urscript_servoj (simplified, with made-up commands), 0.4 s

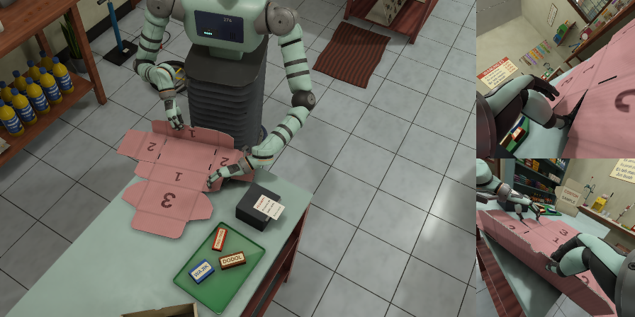R joints 18 21 -25 130 43 -92 73, 429 -67 878, 9 42 -90, 99 8 13, 0, tips 14 33 104, 17 43 105, 3 42 104. L joints 41 33 -30 72 107 -38 -45, 618 117 828, 30 -45 -84, -56 63 -54, 44, tips 12 -11 104, 18 -67 105, 3 -67 105. Torso joints 237. Base. Camera 1463 382 2180, -58 -13 -80, -23 97 2
right: servoj([0.3092, 0.3616, -0.4373, 2.2626, 0.7516, -1.6093, 1.2715])
right: rq_move(255)
right: set_thumb([0.014, 0.033, 0.104])
right: set_index([0.017, 0.043, 0.105])
right: set_middle([0.003, 0.042, 0.104])
left: servoj([0.7223, 0.5831, -0.5309, 1.2490, 1.8653, -0.6569, -0.7769])
left: rq_move(116)
left: set_thumb([0.012, -0.011, 0.104])
left: set_index([0.018, -0.067, 0.105])
left: set_middle([0.003, -0.067, 0.105])
set_torso([0.237])
set_base([0.000, 0.000, 0.0000])

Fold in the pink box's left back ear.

right: servoj([0.2910, 0.3663, -0.4467, 2.2489, 0.7254, -1.5677, 1.2522])
right: set_thumb([0.014, 0.032, 0.104])
right: set_index([0.018, 0.045, 0.105])
right: set_middle([0.002, 0.043, 0.105])
left: servoj([0.7222, 0.5836, -0.5313, 1.2495, 1.8643, -0.6562, -0.7757])
left: set_thumb([0.013, -0.011, 0.105])
left: set_index([0.018, -0.068, 0.105])
set_base([0.000, 0.000, -0.0001])
